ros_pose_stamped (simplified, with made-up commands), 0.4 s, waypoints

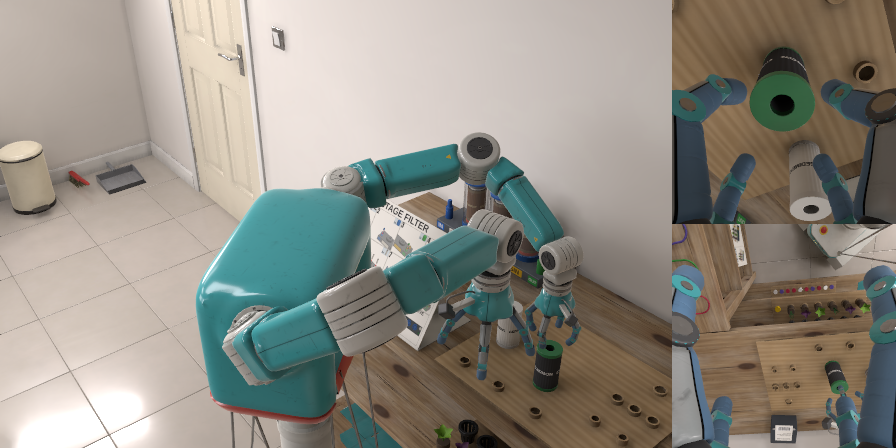R 391 -151 437, 0 0 -100, 0 100 0, 126, tips 0 -73 123, 72 0 123, 0 72 123, -72 0 123. L 520 243 160, 1 1 -100, -40 -92 -1, 70, tips 0 42 123, 42 0 123, 0 -41 123, -42 0 123. Base. Camera 424 -1127 1259, -24 82 -52, 97 25 -5
right_pose: {position: {x: 0.3908, y: -0.1505, z: 0.4367}, orientation: {x: 0.000, y: -1.000, z: 0.000, w: 0.001}}
right_gripper: {position: 0.1261}
right_thumb: {thumb_x: 0.0000, thumb_y: -0.0726, thumb_z: 0.1232}
right_index: {index_x: 0.0724, index_y: 0.0000, index_z: 0.1233}
right_middle: {middle_x: 0.0000, middle_y: 0.0724, middle_z: 0.1233}
right_ring: {ring_x: -0.0724, ring_y: 0.0000, ring_z: 0.1233}
left_pose: {position: {x: 0.5202, y: 0.2426, z: 0.1602}, orientation: {x: -0.979, y: 0.203, z: -0.002, w: 0.007}}
left_gripper: {position: 0.0698}
left_thumb: {thumb_x: 0.0000, thumb_y: 0.0418, thumb_z: 0.1235}
left_index: {index_x: 0.0418, index_y: 0.0000, index_z: 0.1235}
left_middle: {middle_x: 0.0000, middle_y: -0.0413, middle_z: 0.1226}
left_ring: {ring_x: -0.0417, ring_y: 0.0000, ring_z: 0.1227}
base: {forward: 0.0000, left: 0.0000, turn_left: 0.000}

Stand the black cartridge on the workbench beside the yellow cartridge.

right_pose: {position: {x: 0.3908, y: -0.1503, z: 0.4366}, orientation: {x: 0.000, y: -1.000, z: 0.000, w: 0.000}}
left_pose: {position: {x: 0.5222, y: 0.2444, z: 0.1152}, orientation: {x: -0.978, y: 0.207, z: -0.004, w: 0.005}}
left_gripper: {position: 0.0591}
left_thumb: {thumb_x: 0.0000, thumb_y: 0.0343, thumb_z: 0.1235}
left_index: {index_x: 0.0343, index_y: 0.0000, index_z: 0.1235}
left_middle: {middle_x: 0.0000, middle_y: -0.0338, middle_z: 0.1236}
left_ring: {ring_x: -0.0342, ring_y: 0.0000, ring_z: 0.1237}
base: {forward: -0.0002, left: 0.0000, turn_left: 0.000}
